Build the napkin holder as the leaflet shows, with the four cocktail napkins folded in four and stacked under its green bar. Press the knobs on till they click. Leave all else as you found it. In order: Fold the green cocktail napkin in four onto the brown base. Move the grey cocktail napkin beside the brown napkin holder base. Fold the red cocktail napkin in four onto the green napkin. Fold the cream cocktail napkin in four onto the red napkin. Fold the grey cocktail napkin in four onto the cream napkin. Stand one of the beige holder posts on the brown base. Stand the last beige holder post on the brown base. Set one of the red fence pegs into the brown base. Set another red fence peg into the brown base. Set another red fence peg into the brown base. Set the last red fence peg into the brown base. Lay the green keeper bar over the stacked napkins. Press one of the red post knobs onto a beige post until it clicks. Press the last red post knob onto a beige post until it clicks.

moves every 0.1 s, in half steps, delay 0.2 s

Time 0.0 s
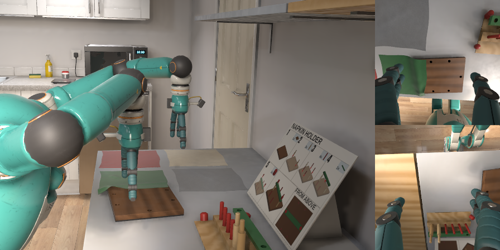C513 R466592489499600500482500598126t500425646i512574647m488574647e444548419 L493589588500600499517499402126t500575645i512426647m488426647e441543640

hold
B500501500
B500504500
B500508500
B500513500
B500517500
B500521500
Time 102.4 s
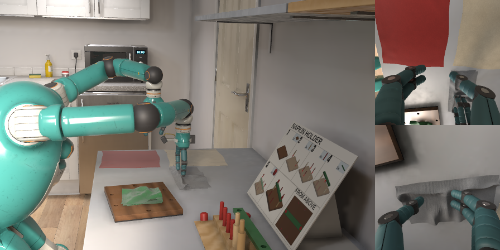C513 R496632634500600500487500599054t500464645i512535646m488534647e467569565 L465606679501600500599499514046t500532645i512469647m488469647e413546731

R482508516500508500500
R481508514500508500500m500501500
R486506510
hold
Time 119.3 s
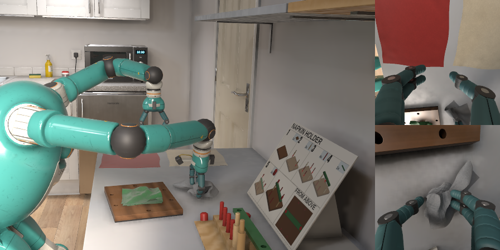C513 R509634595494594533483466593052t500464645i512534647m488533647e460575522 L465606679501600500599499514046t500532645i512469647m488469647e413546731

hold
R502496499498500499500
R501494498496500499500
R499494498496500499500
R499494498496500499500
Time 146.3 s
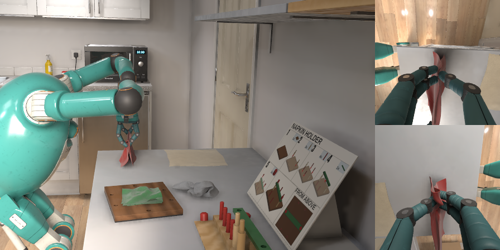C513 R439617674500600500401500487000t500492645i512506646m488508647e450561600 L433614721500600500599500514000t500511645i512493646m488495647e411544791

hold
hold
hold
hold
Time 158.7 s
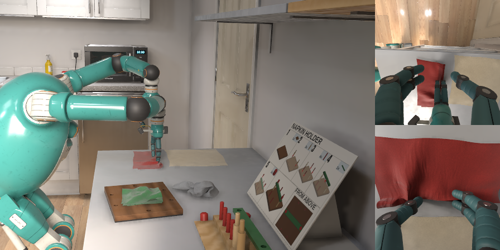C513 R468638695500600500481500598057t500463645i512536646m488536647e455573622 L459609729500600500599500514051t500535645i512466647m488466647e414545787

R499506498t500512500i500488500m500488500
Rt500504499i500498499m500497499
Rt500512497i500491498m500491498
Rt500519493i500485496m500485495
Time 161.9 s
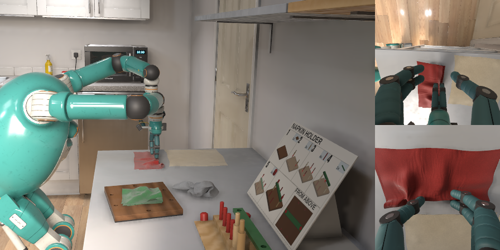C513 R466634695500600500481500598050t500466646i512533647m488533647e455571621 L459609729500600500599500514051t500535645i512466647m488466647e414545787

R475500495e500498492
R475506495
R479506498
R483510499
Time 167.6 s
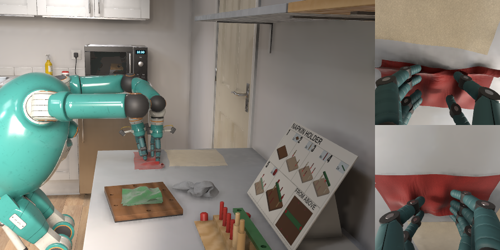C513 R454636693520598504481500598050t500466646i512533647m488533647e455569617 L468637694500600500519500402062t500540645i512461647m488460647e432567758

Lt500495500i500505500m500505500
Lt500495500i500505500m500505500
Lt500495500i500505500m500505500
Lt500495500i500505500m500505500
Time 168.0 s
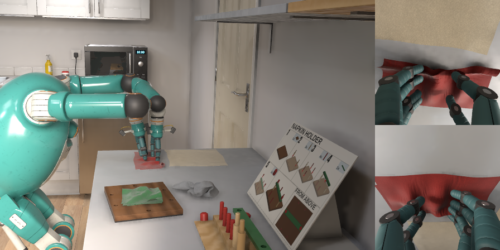C513 R454636693520598504481500598050t500466646i512533647m488533647e455569617 L468637694500600500519500402053t500536645i512466647m488465647e432567758

Lt500495500i500505500m500505500
Lt500495500i500505500m500505500
Lt500495500i500505500m500505500
Lt500495500i500505500m500505500
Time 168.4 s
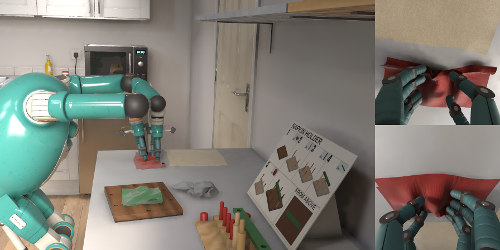C513 R454636693520598504481500598050t500466646i512533647m488533647e455569617 L468637694500600500519500402044t500531645i512471647m488469647e432567758

Lt500495500i500505500m500505500
Lt500495500i500505500m500505500
Lt500495500i500505500m500505500
Lt500495500i500505500m500505500
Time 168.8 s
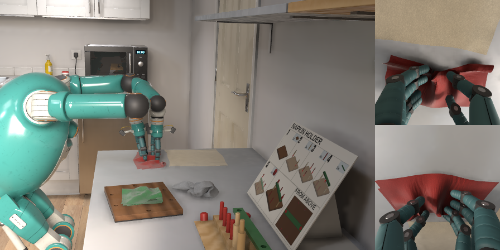C513 R454636693520598504481500598050t500466646i512533647m488533647e455569617 L468637694500600499519499402034t500526645i512477647m488474647e432567758

Lt500495500i500505500m500505500
Lt500495500i500505500m500505500
L499506502502500499500t500495500i500505500m500505500
Lt500495500i500505500m500505500
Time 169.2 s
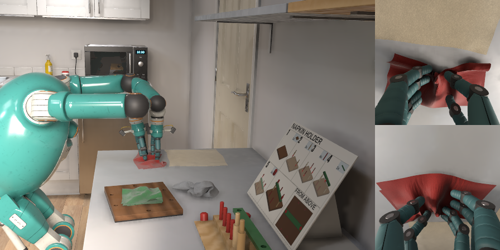C513 R454636693520598504481500598050t500466646i512533647m488533647e455569617 L468637694500600499519499402024t500521645i512482647m488478647e432567758

Lt500495500i500505500m500505500
Lt500495500i500505500m500505500
Lt500495500i500506500m500505500
Lt500495500i500506500m500505500
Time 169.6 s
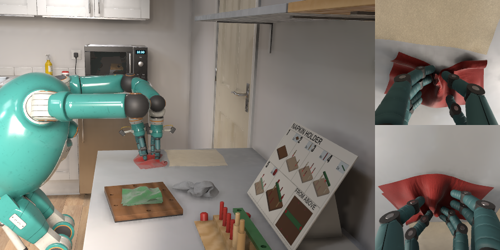C513 R454636693520598504481500598050t500466646i512533647m488533647e455569617 L468637694500600500519500402012t500515646i512489647m488484647e432567758

Lt500495500i500506500m500505500
Lt500495500i500506500m500505500
Lt500495500i500506500m500505500
Lt500494500i500505499m500506500
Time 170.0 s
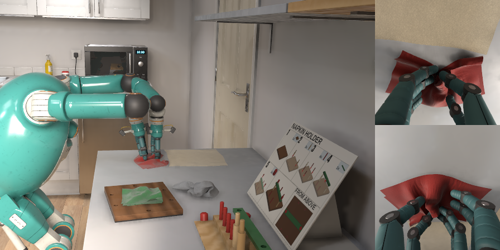C513 R454636693520598504481500598050t500466646i512533647m488533647e455569617 L468637694500600500519500402003t500511646i512494647m488487647e432567758

Lt500499499m500506499
Lt500496498i500504498m500504498
Lt500490496i500508497m500508497
L500506500t500485493i500512494m500511495
Lt500484492i500511494m500512494
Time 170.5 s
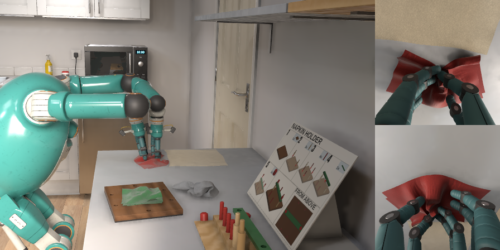C513 R454636693520598504481500598050t500466646i512533647m488533647e455569617 L468637694500600500519500402000t500509646i512499647m488491647e432567758

Lm500512495
hold
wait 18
R502500499498500507500 L500500500497500509500
R503500497498500515500 L502496499495500518500
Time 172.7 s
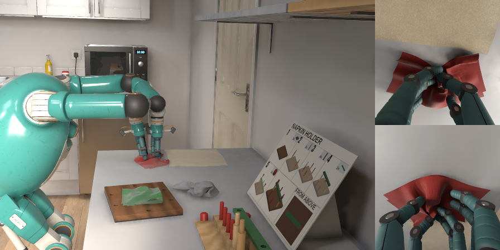C513 R454636693520598504481500598050t500466646i512533647m488533647e455569617 L468637694500600500519500402000t500505645i512502645m488491646e432567758

R504502499497500518500 L504496501496500522500
R504502499496500516500 L502496501497500520500
R502502499496500516500 L502496501497500518500
R502502499498500515500e500500500 L502496499497500518500
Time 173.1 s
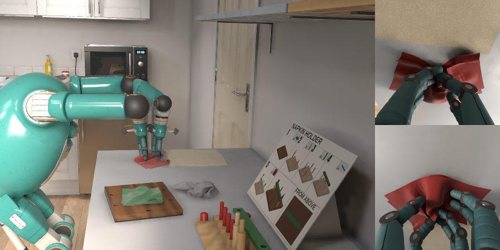C513 R455636693510599502481500598050t500466646i512533647m488533647e455570617 L468637695487599498519500402000t500505644i512502645m488491646e433569756

R502504499499500511500
R502506499498500507500
hold
R501502502
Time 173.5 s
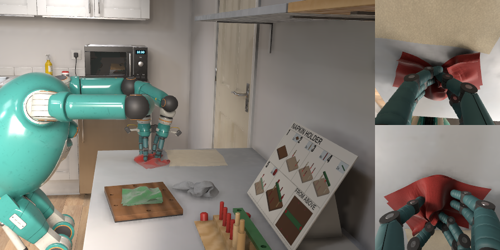C513 R455637692500600500481500598050t500466646i512533647m488533647e455571618 L469636694478597496519500402000t500505644i512502645m488491646e434571753

hold
hold
R501500498
R501502498
R499506498
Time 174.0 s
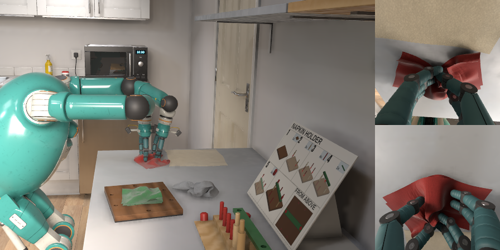C513 R455637693500600500481500598050t500466646i512533647m488533647e455571618 L469636694478598496519500402000t500505644i512502645m488491646e434571753

R500508500
hold
hold
hold
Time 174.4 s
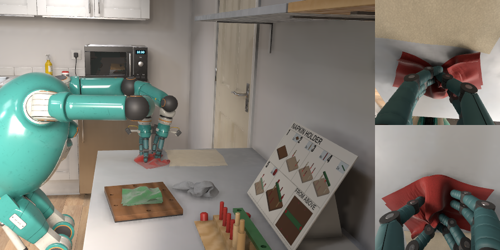C513 R455638692500600500481500598050t500466646i512533647m488533647e455571618 L469636694478598496519500402000t500505644i512502645m488491646e434571753

Rt500505500i500496500m500496500
Ri500495500m500495500
Rt500506500m500495500
Rt500506500i500495500m500495500
Rt500506500i500495500m500495500
Rt500506500i500495500m500495500
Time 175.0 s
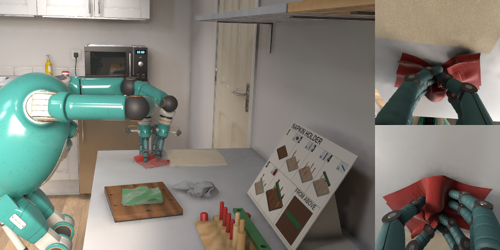C513 R455638692500600500481500598039t500472646i512529647m488528647e455571618 L469636694478598496519500402000t500505644i512502645m488491646e434571753

Rt500506500i500495500m500495500
Rt500506500i500495500m500495500
Rt500506500i500495500m500495500
Rt500506500i500495500m500495500
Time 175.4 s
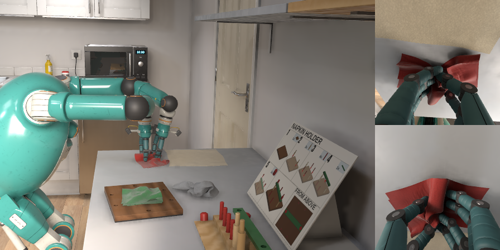C513 R455638692500600500481500598027t500479646i512523646m488522647e455571618 L469636694478598496519500402000t500505644i512502645m488491646e434571753

Rt500506500i500495500m500495500
Rt500506500i500495500m500494500
Rt500506500i500495500m500494500
Rt500506500i500495500m500494500
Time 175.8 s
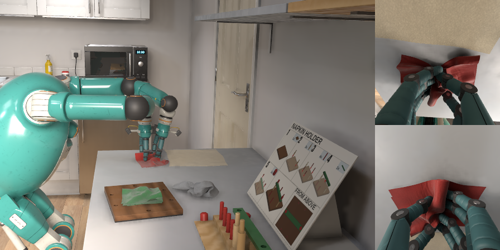C513 R455638692500600500481500598016t500485646i512518647m488518647e455571618 L469636694478598496519500402000t500505644i512502645m488491646e434571753

Rt500506500i500495500m500494500
Rt500506499i500495500m500494499
Rt500506499i500495500m500493499
Rt500506499i500494499m500493499
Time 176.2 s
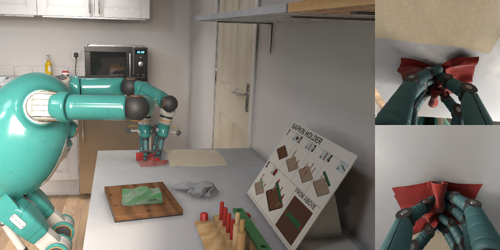C513 R455638692500600500481500598004t500491646i512513647m488512647e455571618 L469636694478598496519500402000t500505644i512502645m488491646e434571753

Rt500501500i500494500
Rt500501499i500494499m500493499
Ri500493499m500498499
Ri500493499
R499504498i500493499
Rt500506498i500496498m500494498
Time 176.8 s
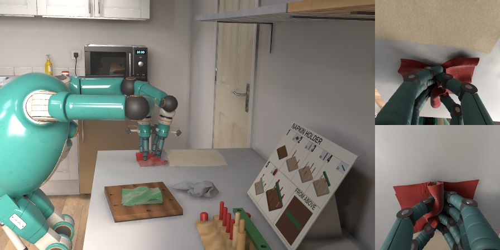C513 R455638693500600500481500598001t500490646i512508648m488509648e455571618 L469636695478598496519500402000t500505644i512502645m488491646e434571753

Rt500513494i500491495m500489495
Rt500519490i500487493m500484493
Rt500519490i500486493
hold
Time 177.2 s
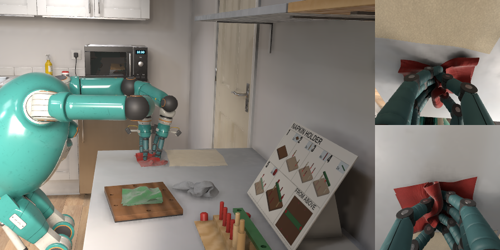C513 R455638692500600500481500598000t500491646i512507647m488507647e455571618 L469636694478598496519500402000t500505644i512502645m488491646e434571753

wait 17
Lt500491495i500505497m500509496
Lt500506499i500489501m500496499
Lt500523501i500475502m500481500
Lt500528502i500469502m500477501
Lt500523501i500474501m500480501
Lt500511500m500490500
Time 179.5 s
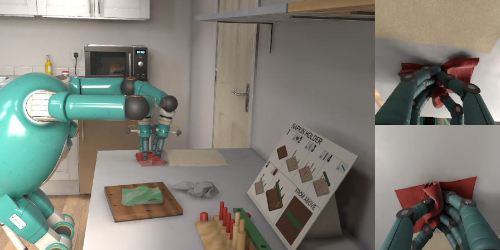C513 R455638692500600500481500598000t500492646i512507647m488507647e455571618 L469636694478598496519500402017t500518645i512488646m488481646e434571753

Lt500506500
hold
Lt500503500
hold
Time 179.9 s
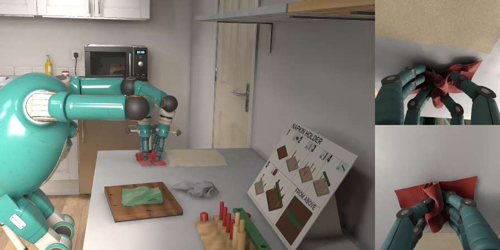C513 R455638692500600500481500598000t500492646i512507647m488507647e455571618 L468636694478598496519500402049t500534645i512468647m488467647e434571753

hold
L502500501
Lt500499500
L504500501
L506498500
L508496500
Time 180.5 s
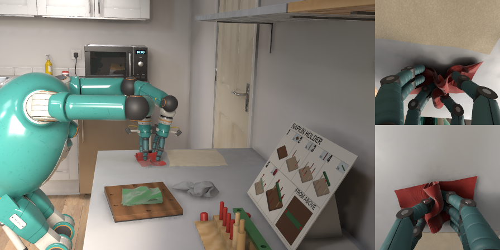C513 R455638692500600500481500598000t500492646i512506647m488507647e455571618 L469636695478598496519500402052t500536645i512467647m488467647e434571753

L511494501
L513492502
L511492503t500499500
hold
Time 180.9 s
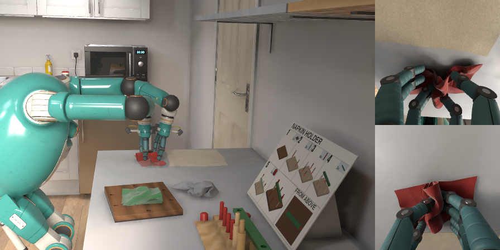C513 R455638692500600500481500598000t500492646i512506647m488507647e455571618 L471635695478598496519500402051t500535645i512467647m488467647e434571751

hold
hold
R500500500 L509490502
R500498500 L518480505
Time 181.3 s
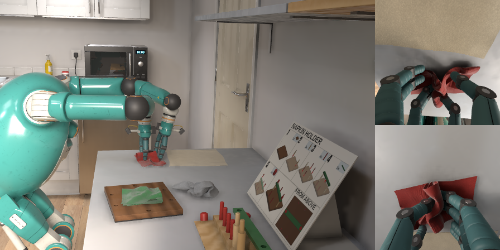C513 R455638692500600500481500598000t500492646i512506647m488507647e455571618 L472634695478598496519500402050t500534645i512467647m488467647e434570751

R500494500 L523476506
R500490500 L521476508500498500500
R500484500 L520476513503488497500
R500478500 L522476518505476494500
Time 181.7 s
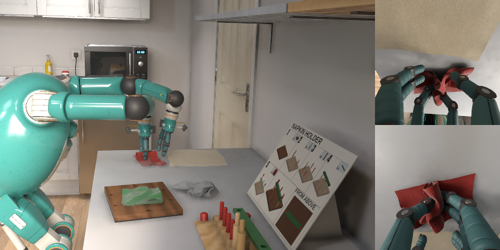C513 R455637692500600500481500598000t500492646i512506647m488507647e455571618 L476630696478598496520500402050t500534645i512467647m488467647e434568749

R500476500 L523474522507472494500
R500474500 L521474523507470494500
R500474500 L519476523507470494500
R500474500 L520478525507470494500
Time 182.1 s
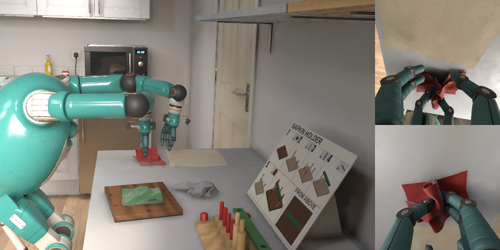C513 R455633692500600500481500598000t500492646i512506647m488507647e455569617 L480625700482598496535503406050t500534645i512467647m488467647e434566749

R500476500 L518482526506470492500
R500478500 L517486528504470493500e495478518
R500480500 L515490529504468493500e497482518
R502478499 L512490528504468493500
